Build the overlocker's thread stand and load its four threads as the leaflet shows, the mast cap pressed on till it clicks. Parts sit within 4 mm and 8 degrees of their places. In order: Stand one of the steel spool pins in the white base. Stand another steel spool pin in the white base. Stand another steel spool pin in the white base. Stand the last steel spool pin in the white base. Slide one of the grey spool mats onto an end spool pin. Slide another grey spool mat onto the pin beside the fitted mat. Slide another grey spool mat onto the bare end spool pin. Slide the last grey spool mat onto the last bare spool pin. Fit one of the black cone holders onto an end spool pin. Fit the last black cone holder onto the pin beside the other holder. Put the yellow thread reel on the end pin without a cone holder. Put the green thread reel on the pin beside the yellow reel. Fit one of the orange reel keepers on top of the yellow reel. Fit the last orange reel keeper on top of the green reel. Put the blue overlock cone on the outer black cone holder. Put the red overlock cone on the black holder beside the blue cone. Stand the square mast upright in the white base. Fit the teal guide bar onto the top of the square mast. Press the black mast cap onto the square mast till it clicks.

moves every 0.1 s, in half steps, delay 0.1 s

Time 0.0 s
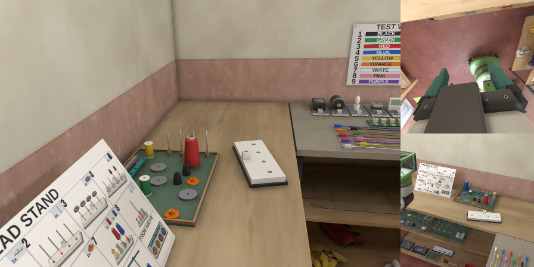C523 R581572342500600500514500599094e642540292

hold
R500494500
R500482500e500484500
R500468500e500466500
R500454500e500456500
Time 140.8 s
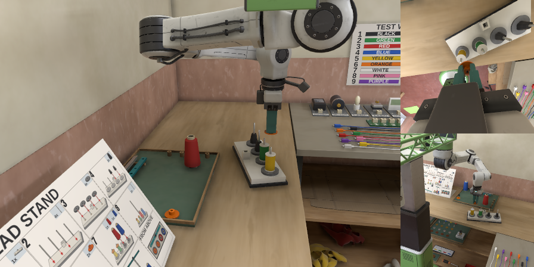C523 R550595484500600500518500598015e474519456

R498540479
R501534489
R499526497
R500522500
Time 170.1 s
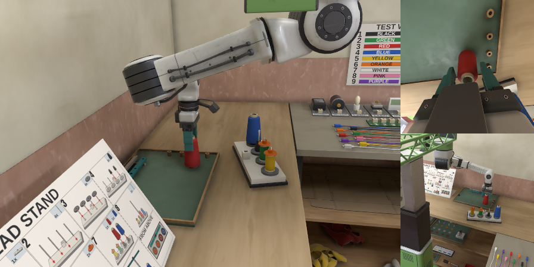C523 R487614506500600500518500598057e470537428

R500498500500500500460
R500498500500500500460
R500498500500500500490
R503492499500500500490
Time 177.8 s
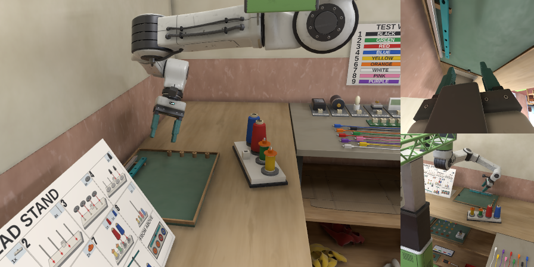C523 R459604494475583450592536513060e471519450

R399544480489524499500
R404546480487526499500
R414544485487526500500
R433542487487524500500
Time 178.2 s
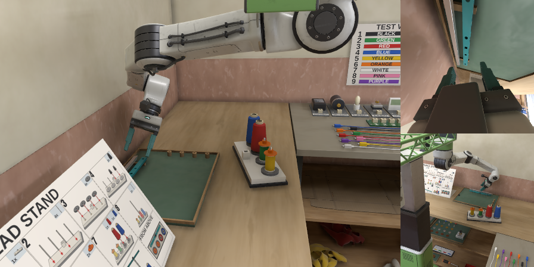C523 R441612490468579448593535496060e472523450

R455532493491522500500
R473526496494518499500
R483520499496512500500
R491518500
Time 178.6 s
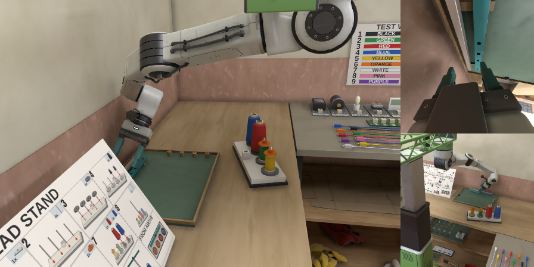C523 R432619488461575447592534481060e474528453

R497512501
hold
hold
hold
hold
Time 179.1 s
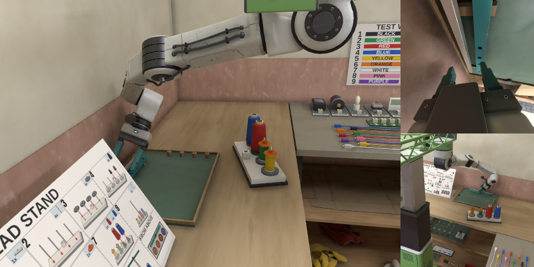C523 R431621489460575447592534480060e475530454

hold
hold
hold
R500500500500500500460
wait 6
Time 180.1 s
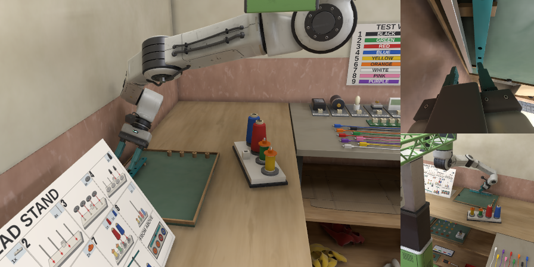C523 R431621489460575447592534480038e475531454

hold
hold
hold
R498504499
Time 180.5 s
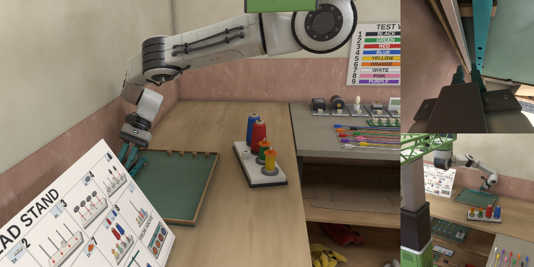C523 R431621489460575447592534480020e475531454

R495512496
R495522497
R492526498
R493526501
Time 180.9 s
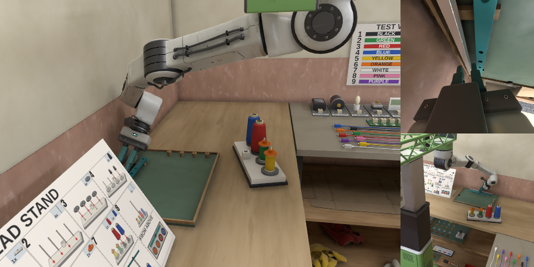C523 R430625488460575447592534480020e476534455

R493520501
R496514500
hold
hold
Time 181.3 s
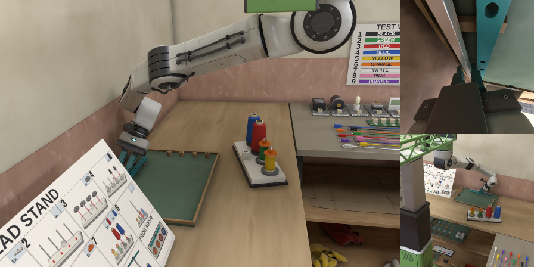C523 R428628488460575447592534480020e478536456

hold
hold
hold
R500500500500500500480
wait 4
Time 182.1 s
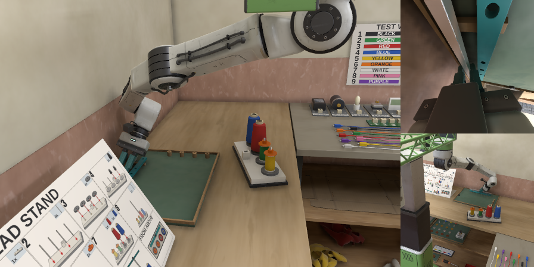C523 R428628488460575447592534480011e478536457

hold
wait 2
R504486500
R509474500
R510460498503502499500e480464482
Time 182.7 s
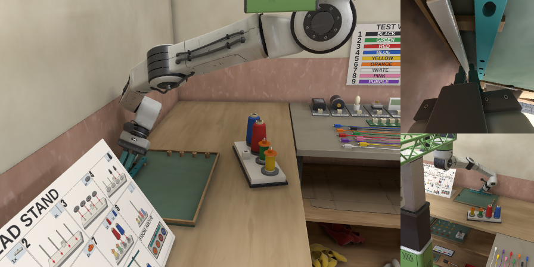C523 R429626488460575447592534479011e477534455

R509458500505504494500e478456472
R508458502511512485500
R507464503516518479500
R511472505519520478500
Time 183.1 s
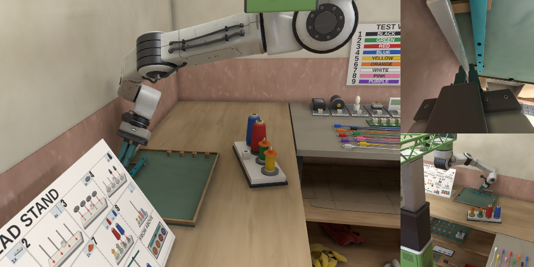C523 R431618489463582456593528474011e471526446

R517478510522522477500
R525480512522522475500
R534478511522522475500
R545480512520522476500
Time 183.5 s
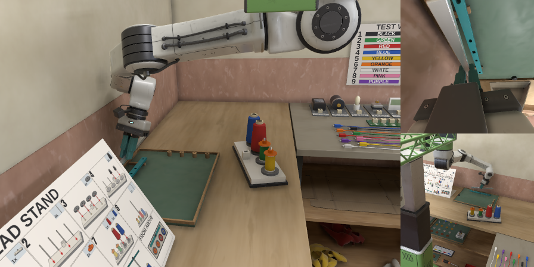C523 R436613491473593475591517463011e467522433

R555478514520524476500e492490446
R564476514521524474500e494490447
R572474516522522475500
R577476515522522475500
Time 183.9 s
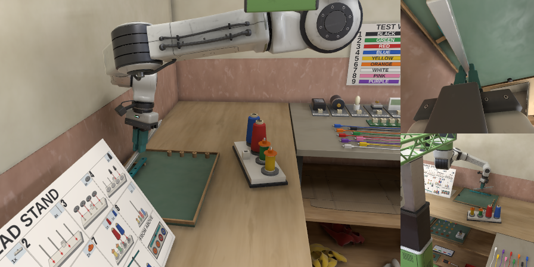C523 R447609493485598491587509451011e466520424

R577478515521522474500
R570480515521522474500
R566482515521522474500e505522460
R562482513522522477500e507524461
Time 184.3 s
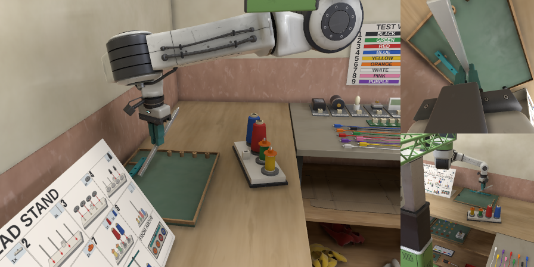C523 R464604497505599509578502437011e467524412

R562482513522522477500e509530467
R560480512521522474500e511534467
R562480513521524474500e512538475
R567480513520524476500e512538479
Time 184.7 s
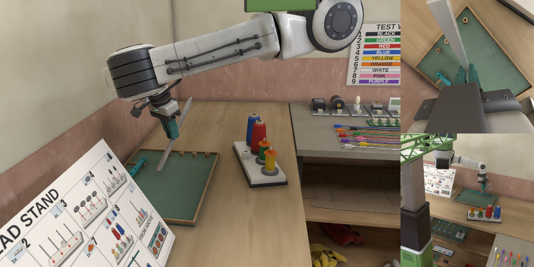C523 R475601499522595520568500427011e468529407

R572478511518524475500e512538488
R581474511514526475500e510534498
R588472510512528475500e508530510
R592470511509530476500e507528519
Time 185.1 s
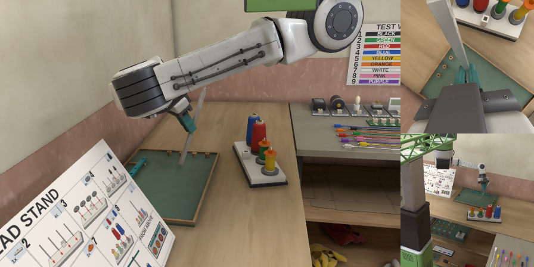C523 R493595502545586525551498414011e471538405

R592468511509530476500e506528525
R601468511509530476500e506530529
R605468511509528476500e508530535
R601472511508528477500e510532535
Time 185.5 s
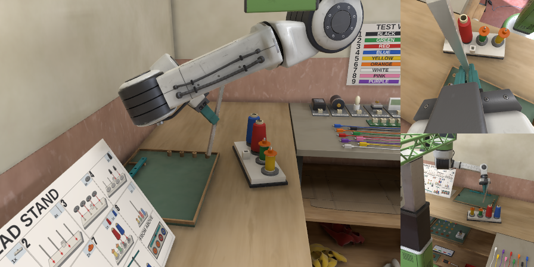C523 R511590504561576520534497406011e472542409

R588478510508526477500e513534539
R570488506507524479500e514534533
R549496503507520481500e514530526
R532502502505516485500
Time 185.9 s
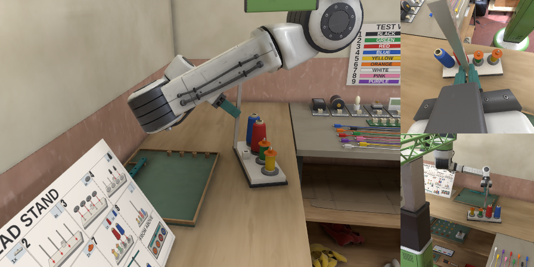C523 R529586506576564510514499401011e475550418

R522506501504512491500
R513510501503506495500
R506512501501502498500
R504508500
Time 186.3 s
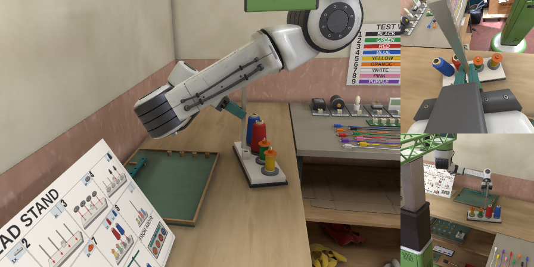C523 R532588506580560507508500400011e476554420

hold
R500500500
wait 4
R503502499
R504504500
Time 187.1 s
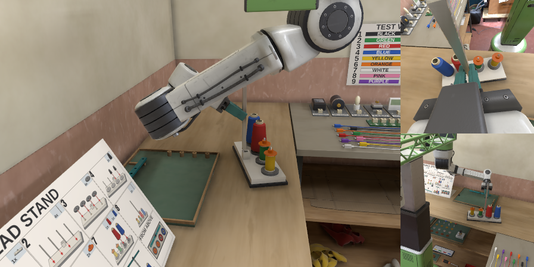C523 R532588506580560507508500400011e477554420

R504504500
R503504499
R505504498
R505504498
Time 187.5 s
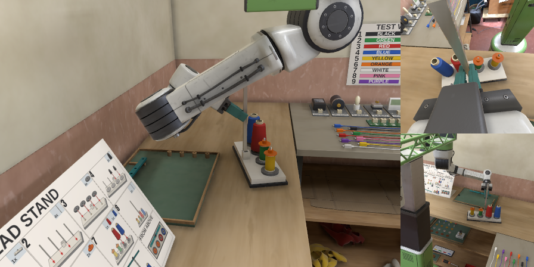C523 R533590506580560507508500400011e477555420

R506504501
R506506501
hold
R500504500
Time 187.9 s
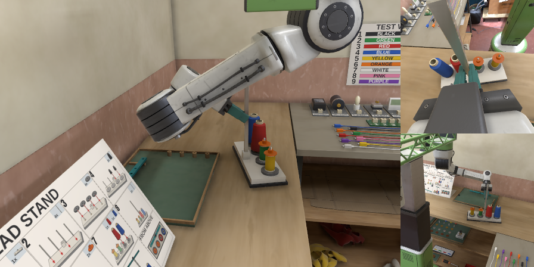C523 R534591506580560507508500400011e477555420

R498504499
R498504499
hold
R500502500
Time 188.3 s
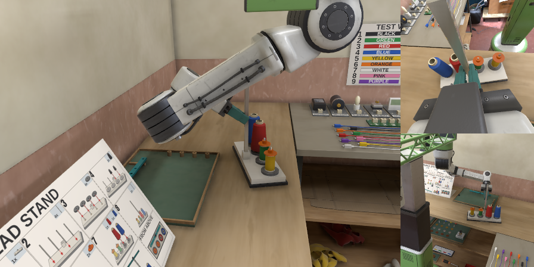C523 R534592506580560507508500400011e478556420

hold
hold
R500498500
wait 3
R500508500
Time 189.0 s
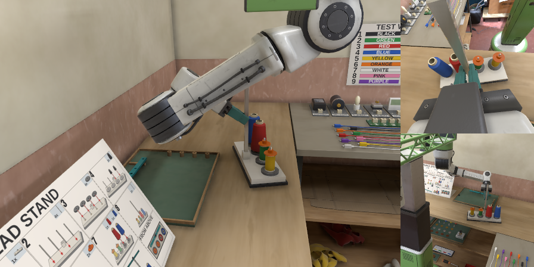C523 R534592506580560507508500400011e478556420

R500516500
R500520500
R500520500e501502503
R500516500
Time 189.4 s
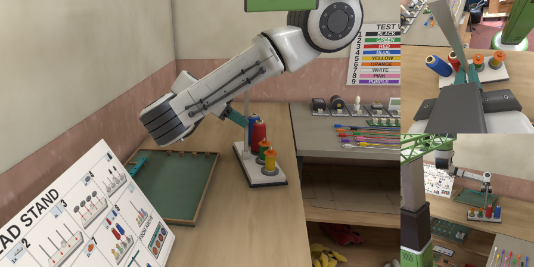C523 R534596506580560507508500400011e479557420

R500510500
R500504500
R500504500
hold
hold
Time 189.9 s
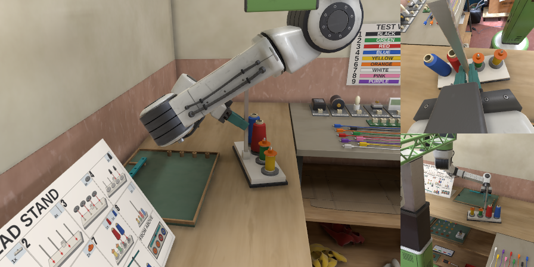C523 R534597506580560507508500400011e479558420

R500504500499500502523
hold
hold
hold
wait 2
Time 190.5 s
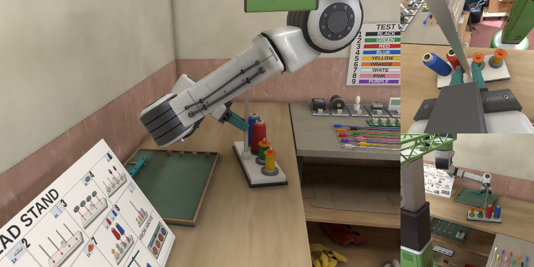C523 R534597506580560507509500400033e479558420

hold
hold
R496494500
R486486498
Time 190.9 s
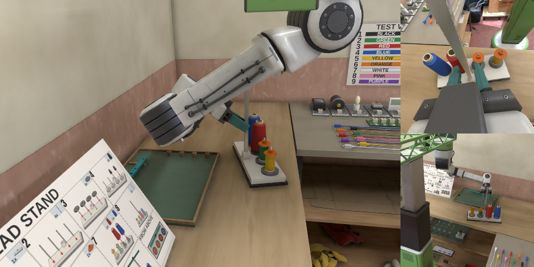C523 R534597506580560507508500400034e479558420

R466474498
R447460495499498502500
R445464495497490507500
R461484498492480514500e482466476
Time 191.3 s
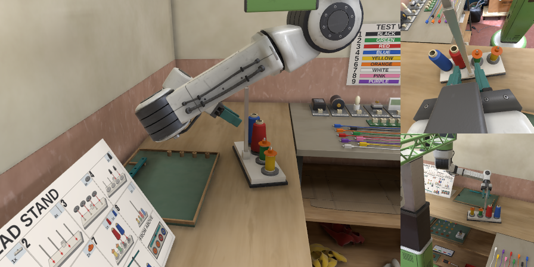C523 R524590505578562509511499401034e476553417

R470506499487472518500e485468475
R461514498486468520500e487468472
R448518494486468520500e487470470
R433520491487470523500e488468468
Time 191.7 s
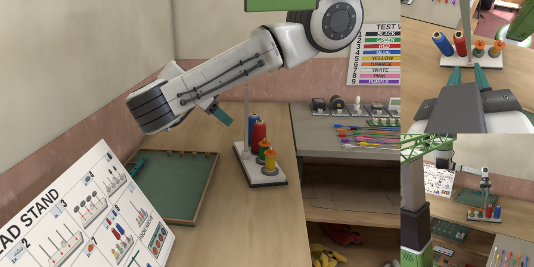C523 R516593504566573518533493406034e473546412

R419526489487470523500e490470473
R406528485486468522500e491468472
R394532482486470520500e491468476
R388534480488472521500e494474480
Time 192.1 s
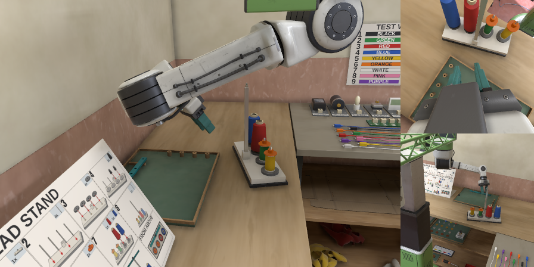C523 R497599502549584523554491416034e471540406

R395532480488470521500e494476484
R410526485488470521500e493474490
R413526484486470520500e493474497
R403530482486470522500e493476501
